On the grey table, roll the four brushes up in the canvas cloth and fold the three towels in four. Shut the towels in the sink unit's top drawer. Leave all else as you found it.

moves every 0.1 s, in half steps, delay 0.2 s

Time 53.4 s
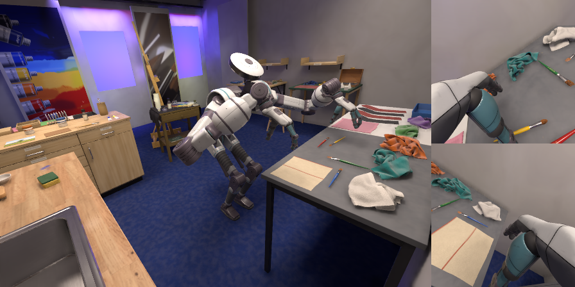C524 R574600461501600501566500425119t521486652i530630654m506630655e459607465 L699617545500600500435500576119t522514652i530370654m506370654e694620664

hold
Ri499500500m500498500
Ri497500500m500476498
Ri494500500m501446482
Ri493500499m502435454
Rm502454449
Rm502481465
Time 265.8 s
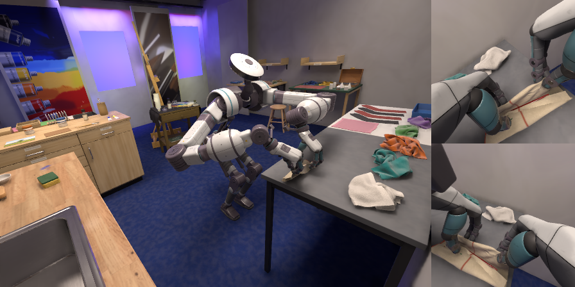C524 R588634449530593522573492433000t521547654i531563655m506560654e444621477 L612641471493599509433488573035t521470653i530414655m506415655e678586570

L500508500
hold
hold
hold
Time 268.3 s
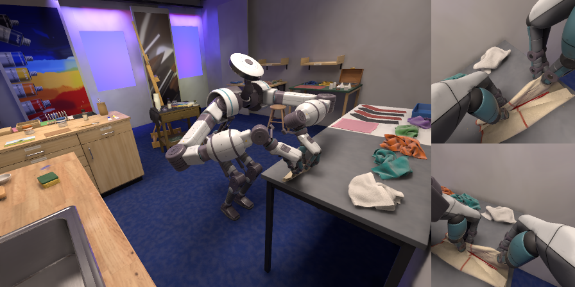C524 R588634449530593522573492433000t521547654i531563655m506560654e444621477 L612643471494600507433491573000t522452654i532436655m505440654e678588571

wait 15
R498500500 L500498500
R498498502 L500496500
L498492502498500498500
R498496504 L498490502
R496496506 L496486504
R494496506 L496484506498500498500
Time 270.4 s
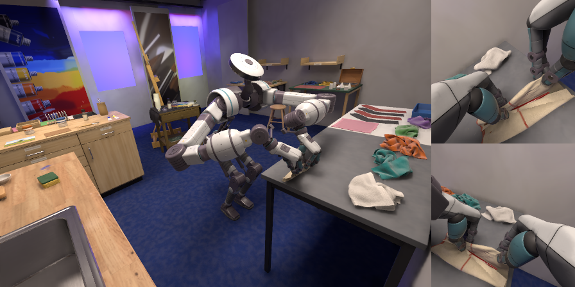C524 R588634449530593522573492433000t521547654i531563655m506560654e444621478 L612642471495600506433492573000t522452654i532436655m505440654e678587571

R494496506 L493484508
R496496506 L493484508498500498500e500484500
R496496506 L493486508498500498500
R496496506 L493486508498500498500
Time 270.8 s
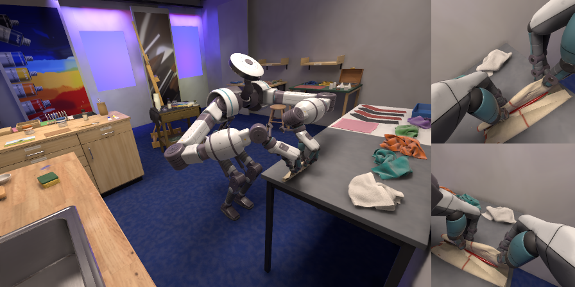C524 R587633450530593521573492432000t521547654i531563655m506560654e443620478 L611639472496600505433493574000t522452654i532436655m505440654e678586571

R496496506 L491490509498500498500
R496496504 L493490508
R498496504 L496494506
L496496504
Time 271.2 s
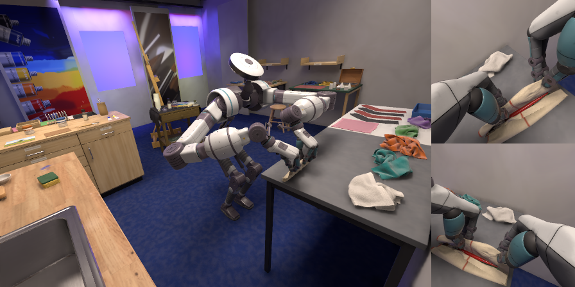C524 R586632451530593522573492432000t521547654i531563655m506560654e441619478 L610636474498600503432496574000t522452654i532436655m505440654e678584571

R500498500
hold
L500500500498500500500
hold
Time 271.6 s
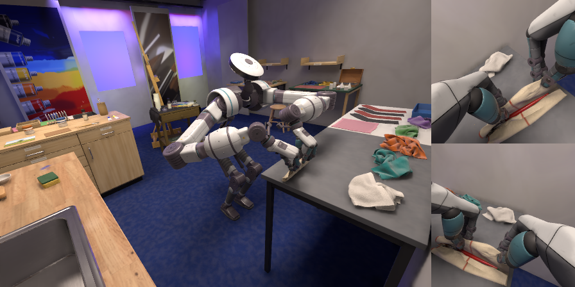C524 R586631452530593522573492432000t521547654i531563655m506560654e441618478 L609636474498600503432496574000t522452654i532436655m505440654e678583571

hold
hold
hold
Rt501517494i498490496m500498498
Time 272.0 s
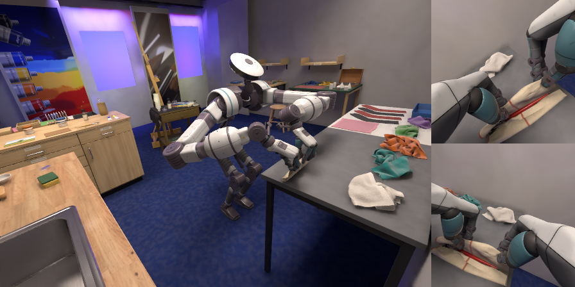C524 R586631452530593522573492432000t521547654i531563655m506560654e441618478 L609636474498600502432497574000t522452654i532436655m505440654e678583571

Rt501501498i499506500m499511500
Rt500485499i499520500m499526502
Rt501480500i500523500m500521501
Rt500482500i500519499m500516499
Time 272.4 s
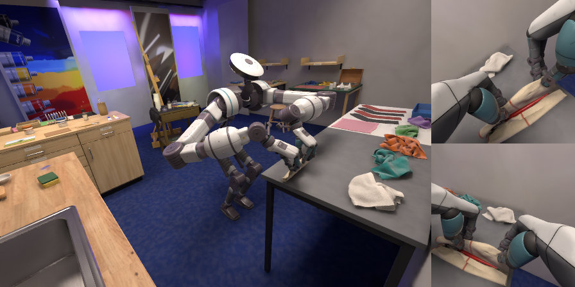C524 R586631452530593522573492432005t521545653i530570655m505572655e441618478 L609636474498600503432497574000t522452654i532436655m505440654e678583571

Ri500508500m500507499
Ri500502500m500504500
hold
hold
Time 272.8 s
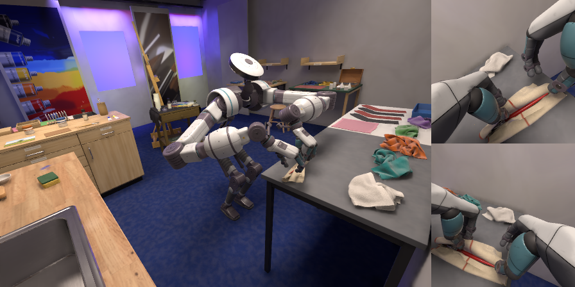C524 R586631452530593522573492432039t521528653i530588655m506588654e441618478 L609636474498600503432497574000t522452654i532436655m505440654e678583571

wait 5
R498496500
R498492498502498504500
R498488496502498506500
R500486496502498506500
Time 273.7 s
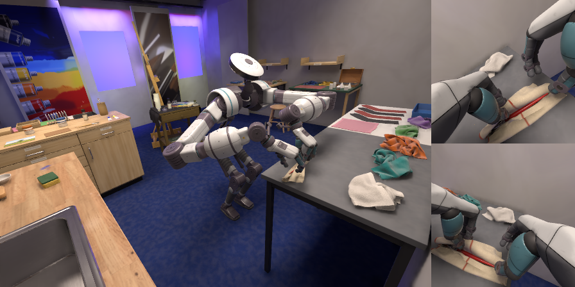C524 R585631452530593522573492433040t522528653i530588655m506588655e441618478 L609636474498600503432497574000t522452654i532436655m505440654e678583571

R500488496502498506500
R498488496502498506500
R498488496502498506500
R498486496501498508500
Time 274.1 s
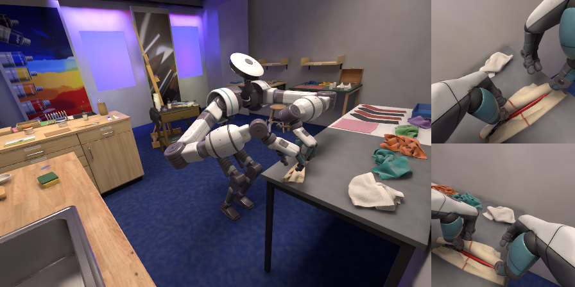C524 R585628451525594523575496434040t522528653i530588655m506588655e445618476 L609636474498600503432497574000t522452654i532436655m505440654e678583571

R498486496501498508500
R498486496502498506500
R500490498502498504500
hold
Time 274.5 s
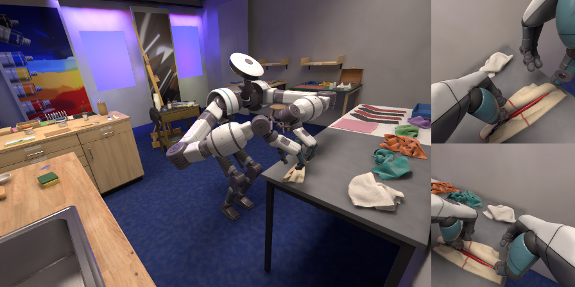C524 R585626450521595525576500435040t522528653i530588655m506588655e447617474 L609636474498600503432497574000t522452654i532436655m505440654e678583571

R500500500
hold
hold
hold
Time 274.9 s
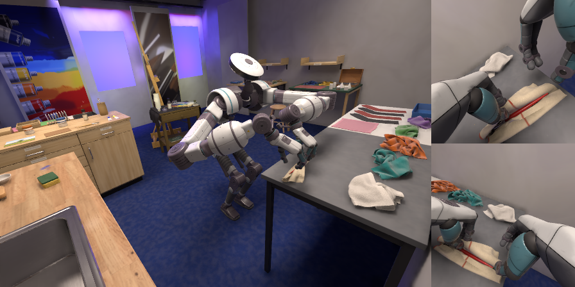C524 R584625450519595525576502435040t522528653i530588655m506588655e449617473 L609636474498600503432497574000t522452654i532436655m505440654e678583571

L502500498
L504502496498500498500
L504502494
L507502492496500496500
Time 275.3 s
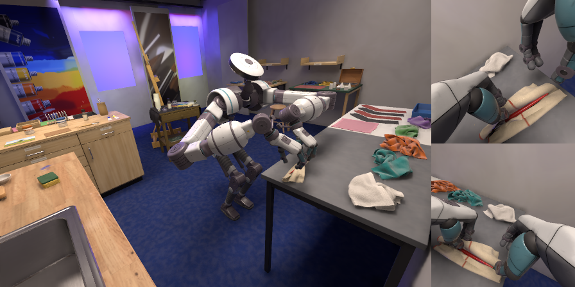C524 R584625450519595525576502435040t522528653i530588655m506588655e449617473 L610636474498600502432497574000t522452654i532436655m505440654e678583571

L509502491494500496500
L509504491494500496500
L507506492496500496500
L507506490496500496500
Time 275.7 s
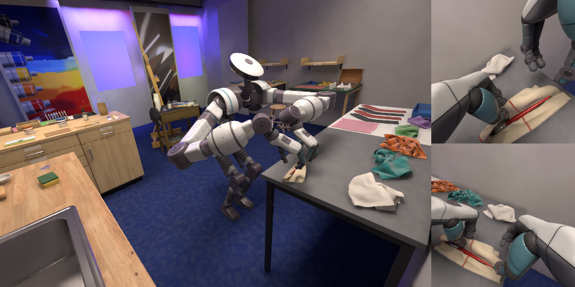C524 R584625450519595525576502435040t522528653i530588655m506588655e449617473 L611636472501600499432501574000t522452654i532436655m505440654e678583571

L507506490494500496500
L509506491494500496500
L509506493494500496500e502496502
L509506493
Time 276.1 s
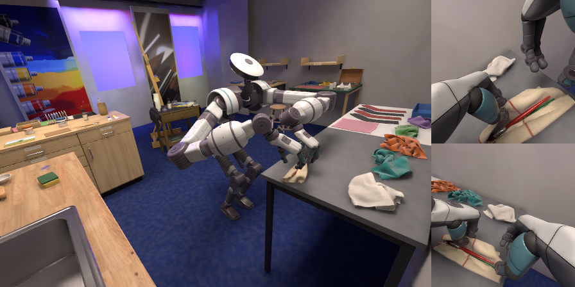C524 R584625450519595525576502435040t522528653i530588655m506588655e449617473 L613638470504600496433506574000t522452654i532436655m505440654e678584571

L507508492494500498500
L507510490494500496500
L507510492494500496500
L507510492
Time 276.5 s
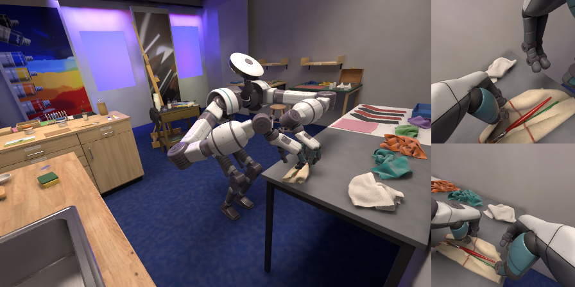C524 R584625450519595525576502435040t522528653i530588655m506588655e449617473 L614639469506600493433509573000t522452654i532437655m505440654e678584571

L507512492498500498500
L509512491498500498500
L507514490
L507512492
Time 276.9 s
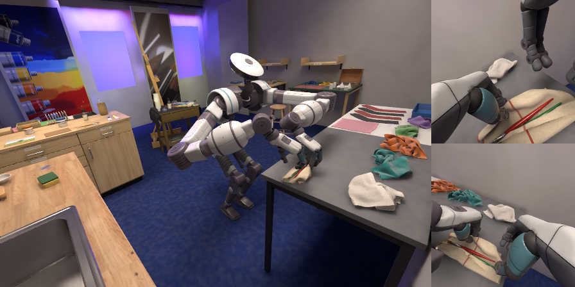C524 R584625450519595525576502435040t522528653i530588655m506588655e449617473 L616641467508599491433512573000t522452654i532437655m505440654e678585571

L504510494498500498500
L504508496
L502508498
hold
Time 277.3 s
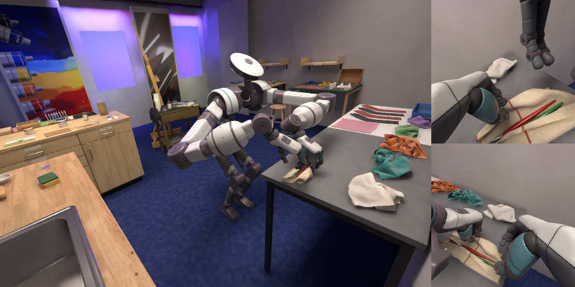C524 R584625450519595525576502435040t522528653i530588655m506588655e449617473 L617644465509599490433514573000t522452654i532437655m505440654e678587571

hold
hold
L502500498506500506500t501480493i497513495m501504498e498496498
L504500496511500511500t501495498i498499500m500491501
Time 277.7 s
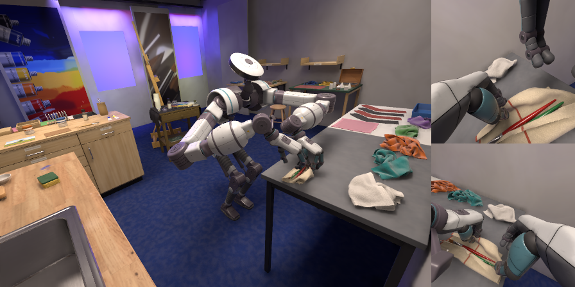C524 R584625450519595525576502435040t522528653i530588655m506588655e449617473 L617644465509599490433514573000t522452654i532437655m505440654e678587571

L506498494515500513500t500520500i499473503m500469503
L505496492513500511500t502531500i500463500m500464502
L502494496511500509500t500535499i500466499m500469499
L500492500508500507500t500520499i500481497m500483498
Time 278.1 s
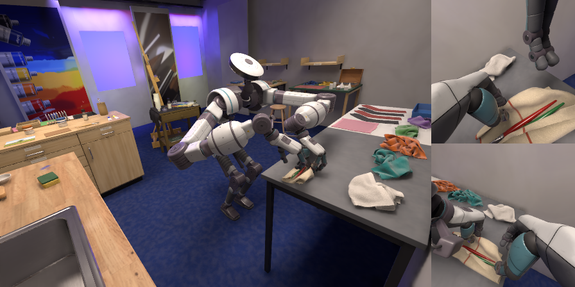C524 R584625450519595525576502435040t522528653i530588655m506588655e449617473 L618644464502600499432502574034t522468654i530415659m505413657e678587570

L500492502506500506500i500491498
L500492500504500504500
L500492500506500504500i500499499e498490496
L498492500506500504500e498490496
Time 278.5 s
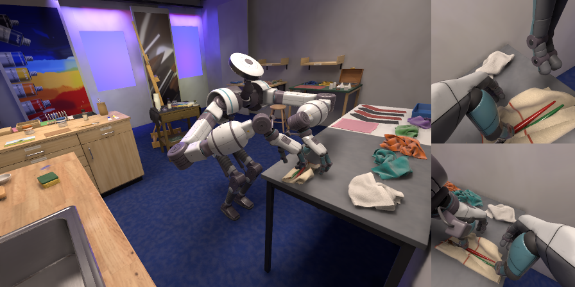C524 R584625450519595525576502435040t522528653i530588655m506588655e449617473 L618643465497600503432496574071t521488653i530397655m505396655e678587570

L498492500506500504500e498494498
L500492500504500504500e500494500
L500492502506500504500e500496500
L500494502506500504500
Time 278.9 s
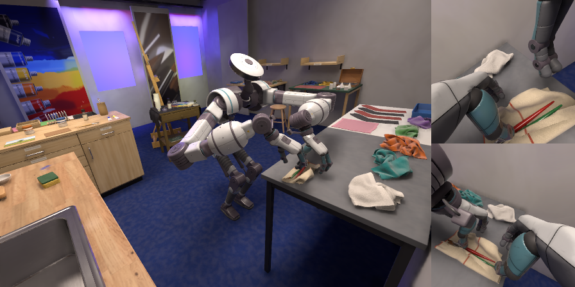C524 R584625450519595525576502435040t522528653i530588655m506588655e449617473 L617641465494600507433491573072t522488653i530396655m505396655e677585570

L500492500506500504500
L500492500506500504500
L500492500506500504500
L500492502506500504500
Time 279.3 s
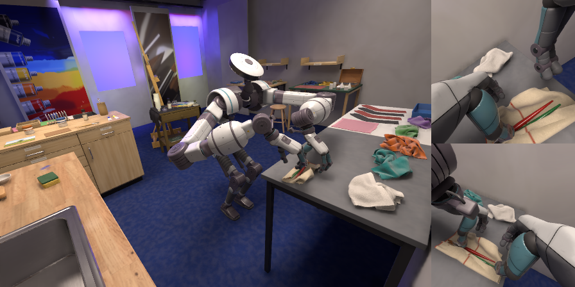C524 R584625450519595525576502435040t522528653i530588655m506588655e449617473 L617640465491599511433485573072t522488653i530396655m505396655e677585569

L500492502504500504500
L500492500504500504500
L500494500506500504500
L500492500506500504500
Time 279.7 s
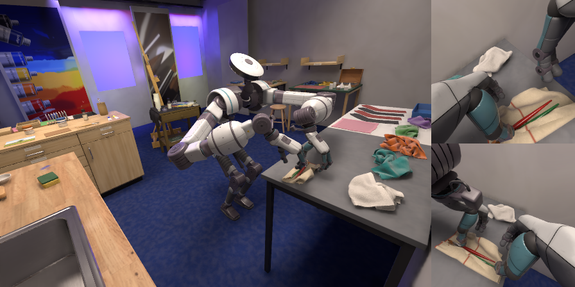C524 R584625450519595525576502435040t522528653i530588655m506588655e449617473 L617638466487598515434481572072t522488653i530396655m505396655e677584569

L498492500506500504500
L500492502506500504500
L500492502506500504500
L500494500504500504500
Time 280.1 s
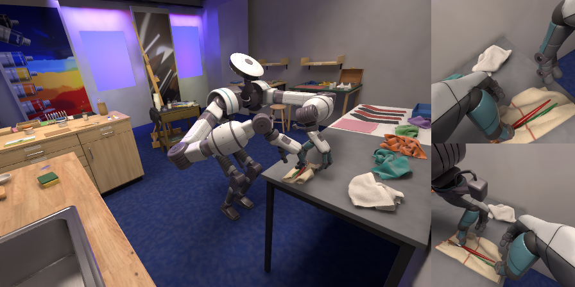C524 R584625450519595525576502435040t522528653i530588655m506588655e449617473 L617637466485597518434476572072t522488653i530396655m505396655e676584569

L500496500
L500500500502500502500
hold
hold
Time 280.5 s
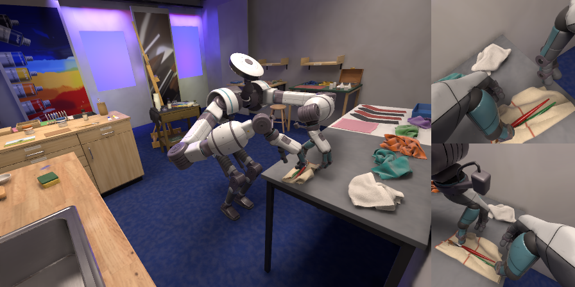C524 R584625450519595525576502435040t522528653i530588655m506588655e449617473 L617635466482596521435473571072t522488653i530396655m505396655e676584568

L500498498502500502500
L504498494506500504500
L509500491511500509500
L511500487515500513500
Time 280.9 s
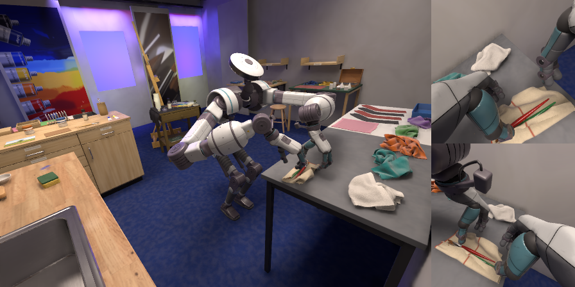C524 R584625450519595525576502435040t522528653i530588655m506588655e449617473 L617635466481596522435471571072t522488653i530396655m505396655e676584568

L513500483519500517500e485500483
L518500479523500520500
L520500479523500520500
L518502479523500520500
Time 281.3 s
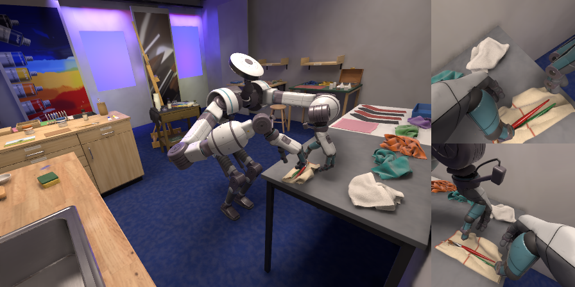C524 R584625450519595525576502435040t522528653i530588655m506588655e449617473 L619635463471590533439456566072t522488653i530396655m505396655e674585565

L515502481521500518500
L511502485517500513500
L509500489511500509500
L507500492508500507500
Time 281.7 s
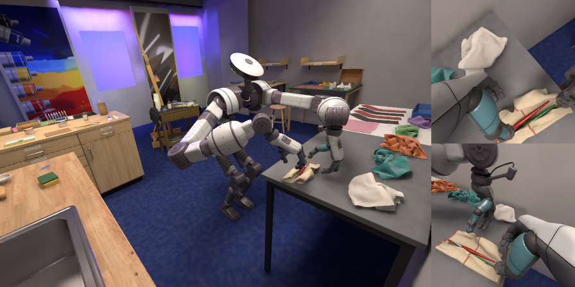C524 R584625450519595525576502435040t522528653i530588655m506588655e449617473 L622635460460579547446438557072t522488653i530396655m505396655e668586559

hold
hold
L500498500500500500500
hold
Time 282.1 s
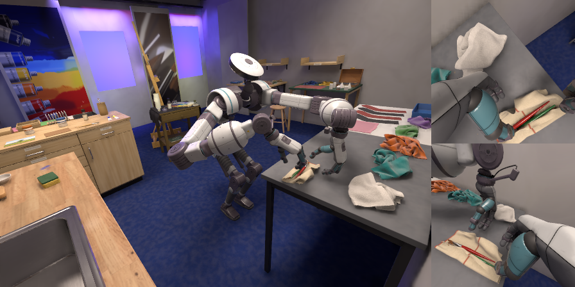C524 R584625450519595525576502435040t522528653i530588655m506588655e449617473 L623635459457574551449433554072t522488653i530396655m505396655e665587556

hold
L500498504496500498500
L497494508492500493500
L495488514489500489500
